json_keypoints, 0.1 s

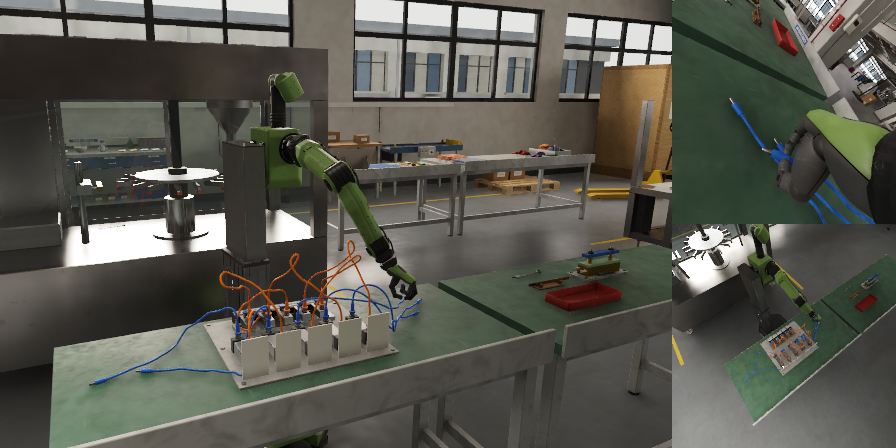R 238 -619 898, -10 -7 -99, 77 -64 -3, 0, tips 17 37 105, 19 56 107, 6 44 64, -10 42 57. Base. Camera -915 -2030 1629, 51 83 -24, 85 -52 1
{"arm": {"points": [250.0, -610.9, 1016.7, 230.4, -612.6, 897.9, 245.7, -625.5, 897.3], "thumb": [17.4, 37.3, 105.4], "index": [18.6, 56.4, 107.3], "middle": [6.3, 44.0, 63.6], "ring": [-10.2, 42.0, 56.5]}, "base": [0.0, 0.0, 0.000]}

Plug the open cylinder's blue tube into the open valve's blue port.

{"arm": {"points": [257.0, -593.8, 1026.3, 232.2, -610.1, 909.5, 247.6, -623.2, 909.9], "thumb": [22.3, 63.9, 85.2], "index": [25.8, 29.4, 85.3], "middle": [6.3, 44.7, 63.1], "ring": [-10.2, 42.7, 55.9]}, "base": [-0.1, 0.0, 0.000]}
